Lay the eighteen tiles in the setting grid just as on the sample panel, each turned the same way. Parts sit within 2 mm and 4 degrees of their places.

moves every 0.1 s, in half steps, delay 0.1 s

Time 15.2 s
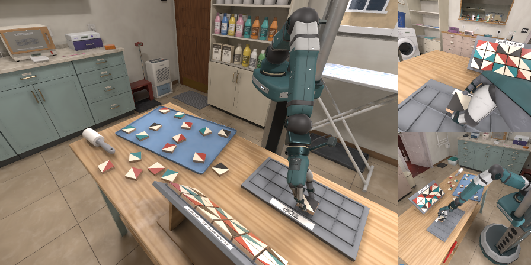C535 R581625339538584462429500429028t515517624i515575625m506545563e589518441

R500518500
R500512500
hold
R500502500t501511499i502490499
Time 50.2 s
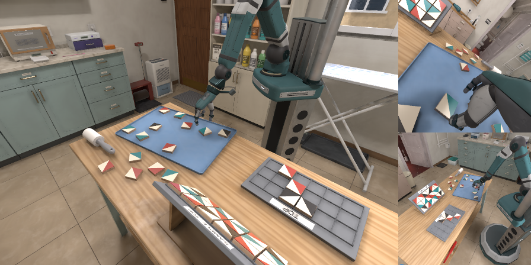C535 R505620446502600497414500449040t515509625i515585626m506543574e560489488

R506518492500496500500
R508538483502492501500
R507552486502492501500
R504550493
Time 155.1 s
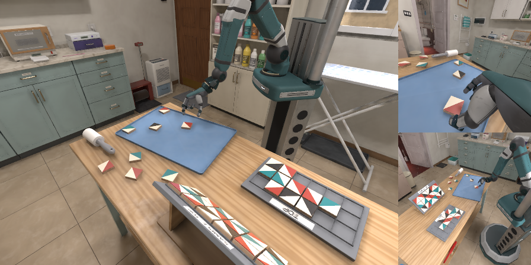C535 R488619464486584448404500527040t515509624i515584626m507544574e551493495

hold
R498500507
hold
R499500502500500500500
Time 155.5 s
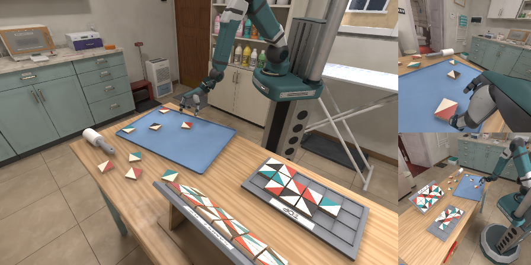C535 R485620467485585449404500529040t515509624i515584626m507544574e549494497

hold
hold
R496508486500496500500
R492516471502494499500
R490528461502490499500
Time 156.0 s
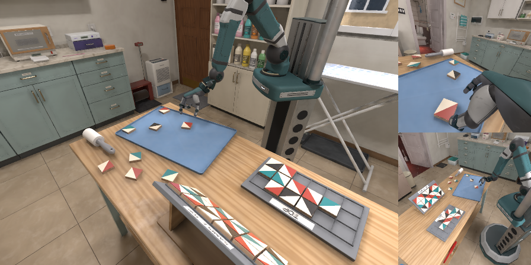C535 R485621465485585449404500527040t515509624i515584626m507544574e547495496

R490536463502490499500
R493540475502494499500
R496538486t500501500i500501500
R499526496t501508500i501494500m500500499
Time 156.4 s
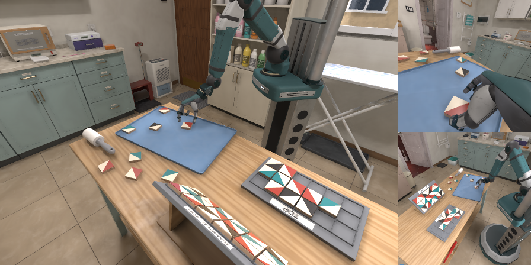C535 R483627459489586450403500522040t515509624i515584626m507544574e543500492

R500512500t500505500i500496499m499500500
Rt500505500
R501500502498502501500t500503500i500496500
Rt500506500i501492500m500500499
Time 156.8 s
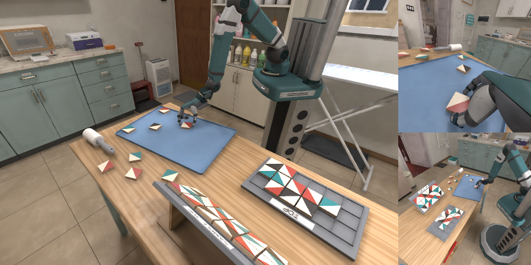C535 R483631458489586450402500522033t515514624i515580625m506544574e541503491

Rt501519497i502479497m501500497
Rt502524495i503476494
Rt501519496i501482496m500500497
R500498500502498499500t501513498i501487498m500500497
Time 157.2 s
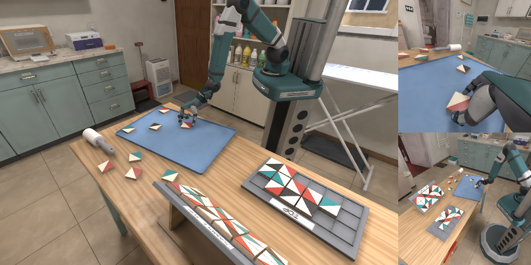C535 R483631459488585449403500523027t515517624i516575625m506544572e541504491

R499498498512490499500t500509499i500491499m500500497
R497496497522480496500t500507499i501494499m500500497
R497496495526474497500t500505500i500495500m500500497
R498498494528472497500t500504500i500496500m500500497
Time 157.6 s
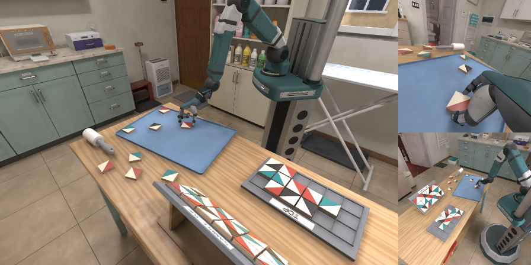C535 R483631458493589456401500516027t515517624i515575625m506544568e542502491

R498498494527472499500t500503500i500497500m500500499
R498498494525470500500t500502500m500500502
R498498494525470502500i501497500m500500503
R498498494523470502500t500502500i501498500m500500504
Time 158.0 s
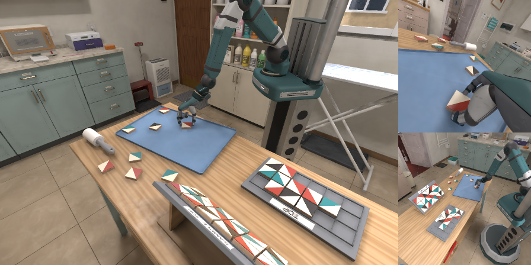C535 R483631458501596473400500495029t515516625i515576626m506544567e543501491

R501500496522470505500
R501500496522468505500t500502500m500500502
R501500496522468507500m500500502
R501500496520468507500
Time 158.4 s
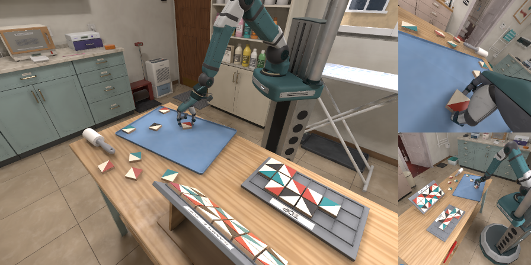C535 R483631458502600491404500472029t515516625i515576626m506544570e544500490

R503500495519468509500
R503500495519468509500t500501500m500500501
R503500495520470511500
R503500495518470512500
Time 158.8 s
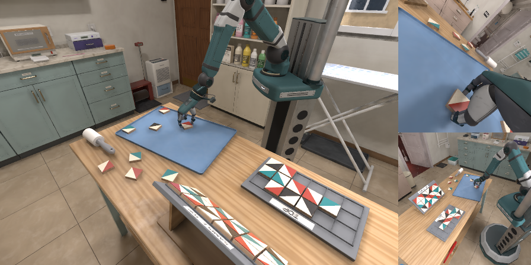C535 R483631458495600508415500448029t515516625i515576626m506544572e545500489

R503500497518470514500i500499499
R505500497518470514500
R505500497517470516500
R506502498517470518500t500504499i500497500
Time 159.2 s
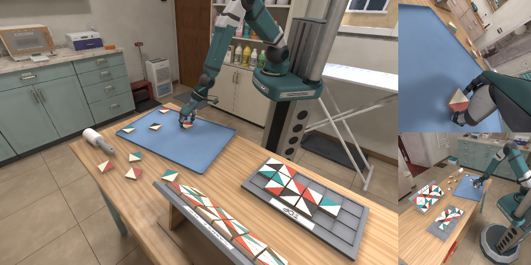C535 R483631457484597517427500432030t515516625i515576625m506544572e545500488

R506502498516470521500t500508499i501493500m500500498
R506502498516472521500t500509498i501491499m500500497
R506502498514474521500t500507499i501492499m500500497
R504502499514474523500t500505499i500494499m500500497
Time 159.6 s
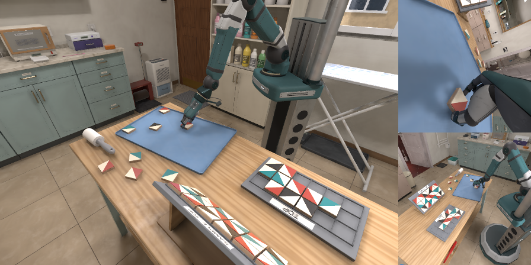C535 R483631457466591523444500417028t515517624i516576626m506544571e545500486

R504504501513476526500t500504500i500496500m500500497
R506504500513478526500t500503500i500497500m500500498
R504502501508486516500t500503500i500498500m500500501
Rt500502500m500500501
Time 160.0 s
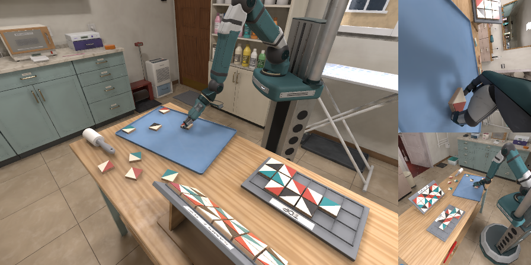C535 R484631457446581524459500409028t515516624i515576626m506544567e544502485

Rt500501500i500499500
R500498500t500499500i500501500m500500499
R500496500t500497500i500503500
R500492500t500495500i500505500
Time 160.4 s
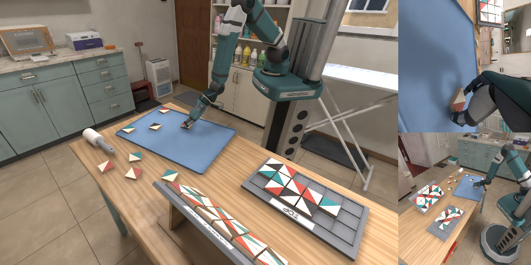C535 R484631457443579524461500408030t515516624i515577626m506544568e544503484

R500482500497502497500t500493500i500508500m500500503
R498472501496508491500t500495500i500506500m500500505
R497472503492514484500m500500505
R497480503488520478500m500500504
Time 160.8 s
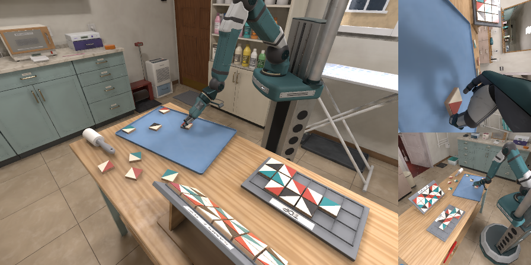C535 R484627457446581524459500409039t515510624i515584626m506544570e547500486

R494484502487524474500
R495486503485526475500
R495488505484528477500
R495488505484530479500
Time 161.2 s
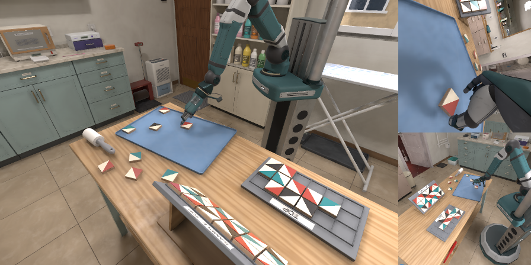C535 R483624457465591523444500417041t515509624i515585626m506543574e550496489

R495490505485530481500
R498490507483530484500t500501500
R498492509483530484500
R499492511484530486500
